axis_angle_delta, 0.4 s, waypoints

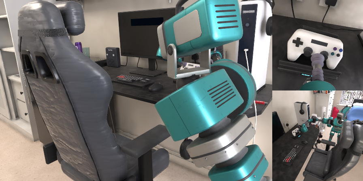R 498 -608 929, -18 -87 -47, -90 -5 44, 40. Camera -215 556 1203, 66 -69 -30, -73 -68 -6

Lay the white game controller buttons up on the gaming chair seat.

position: -1.1 -4.0 -2.2; rotation: 0.96 0.14 -0.26 0.1
